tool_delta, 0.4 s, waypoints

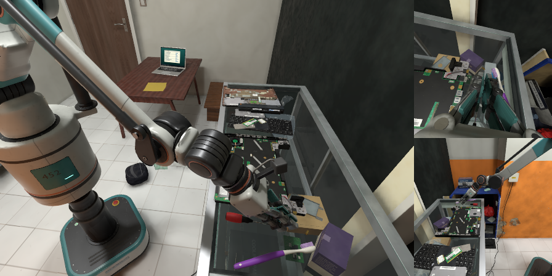R 177 435 235, 69 71 -15, -20 -1 -98, 4. Camera 1462, 0 63 78, 100 0 0

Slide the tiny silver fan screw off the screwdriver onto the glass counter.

R504500503500500500501
